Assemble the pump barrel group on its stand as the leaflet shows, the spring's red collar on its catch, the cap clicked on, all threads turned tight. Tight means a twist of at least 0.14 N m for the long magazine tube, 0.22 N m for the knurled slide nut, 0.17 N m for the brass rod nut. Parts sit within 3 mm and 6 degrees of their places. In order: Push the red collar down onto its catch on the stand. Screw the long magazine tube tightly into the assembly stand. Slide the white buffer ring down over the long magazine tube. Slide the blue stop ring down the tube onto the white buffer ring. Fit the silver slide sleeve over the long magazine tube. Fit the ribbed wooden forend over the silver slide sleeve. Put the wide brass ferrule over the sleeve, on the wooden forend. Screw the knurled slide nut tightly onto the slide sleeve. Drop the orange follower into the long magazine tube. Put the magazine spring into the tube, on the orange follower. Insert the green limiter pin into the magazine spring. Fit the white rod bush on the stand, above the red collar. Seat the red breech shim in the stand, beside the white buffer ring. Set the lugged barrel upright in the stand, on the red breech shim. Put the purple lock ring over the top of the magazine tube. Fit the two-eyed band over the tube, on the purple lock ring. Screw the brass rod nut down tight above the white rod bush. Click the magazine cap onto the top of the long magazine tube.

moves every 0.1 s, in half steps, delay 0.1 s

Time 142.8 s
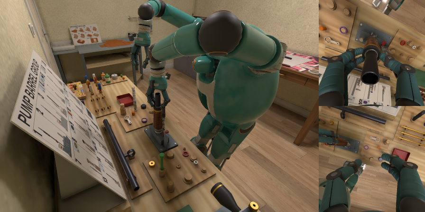C532 R478568464483597481425500566045t500468646i512530647m488530647e502511549 L501600416500600500575500434035t500526645i512473646m488475646e537515357

hold
Lt500489497i500509498m500508498
L500500500500502500500t500496499i500503499m500503499
L500500500500496500500t500501500i500499500m500499500e501492504
L500500500500458500500t500502500i500498500m500498500e502484508
L502500502500416500500
L502500502500398500500
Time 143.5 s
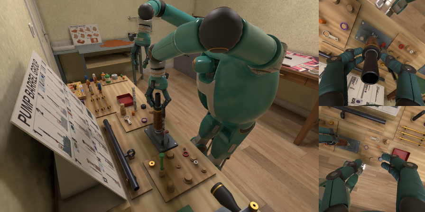C532 R478568464483597481425500566045t500468646i512530647m488530647e502511549 L501600416500600500592500460039t500528645i512471646m488473646e537512358

L500500502500394500500
L500500500502396500500i500501500e500482512
L500500502502394500500
L500500502502394500500
L500500502500394500500e501480514
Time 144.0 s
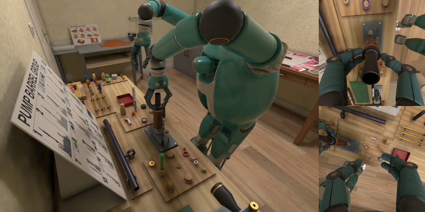C532 R478568464483597481425500566045t500468646i512530647m488530647e502511549 L501600417500600500583500555040t500529645i512472646m488472646e537509361

L500500502500394500500
L500498502500400500500t500497500i500503500m500503500
L500500500500438500500i500502500m500502500
L500500500500484500500t500492498i500506499m500506499
L500500498500540500500t500487496i500510497m500510497e501504496
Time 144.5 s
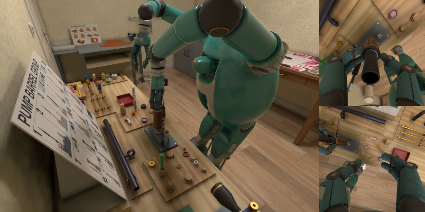C532 R478568464483597481425500566045t500468646i512530647m488530647e502511549 L501600417500600499532501595037t500527645i512473646m488473646e537505364

L500500498500584500500t500486496i500511497m500511497
L500500498500602500500t500486496i500512497m500511497
L500500498500604500500e500516488
L500500498498606500500
L500500500498606500500
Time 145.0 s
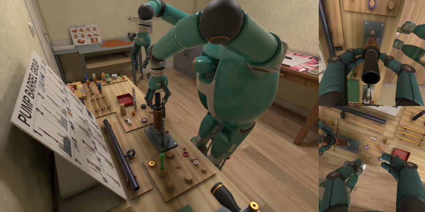C532 R478568464483597481425500566045t500468646i512530647m488530647e502511549 L501600417500600500594500535035t500526645i512474646m488475646e537509360

L500500500500606500500e500514490
L500500498500606500500
L500500498498606500500
L498500498498600500500t500489497i500509498m500508498e499514494
L498498500500564500500t500496499i500503499m500503499
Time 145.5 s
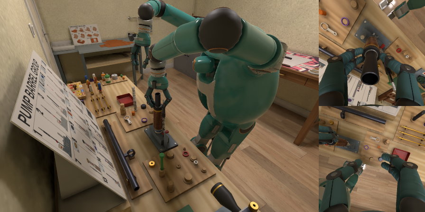C532 R478568464483597481425500566045t500468646i512530647m488530647e502511549 L501600416500600499581500442035t500526645i512473646m488475646e537514358

L500500500500518500500t500501500i500499500m500499500
L502500500500460500500t500501500i500498500m500498500
L502500500500416500500t500501500i500499500m500499500e501486506
L500500502502398500500
L500500502502394500500e500482510
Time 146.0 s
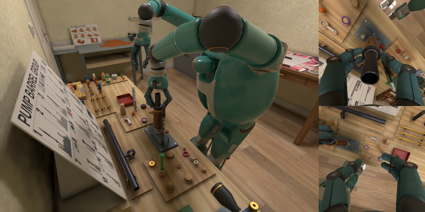C532 R478568464483597481425500566045t500468646i512530647m488530647e502511549 L501601416500600500598500479039t500528645i512471646m488472646e537512359

L500500502500394500500
L500500502500394500500i500501500
L500498502502394500500e502482512
L500500502502396500500
L500500502500394500500
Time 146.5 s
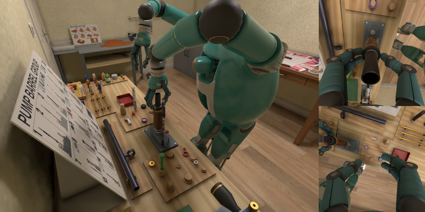C532 R478568464483597481425500566045t500468646i512530647m488530647e502511549 L501600417500600500571500571039t500528645i512472646m488472646e537507362

L500502500500402500500t500501500i500503500m500499500e501482514
L498500500500438500500t500497500i500502500m500502500
L500498500500484500500t500491498i500506499m500506499
L502500500500538500500t500485496i500510498m500511498
L502500500500582500500i500511498
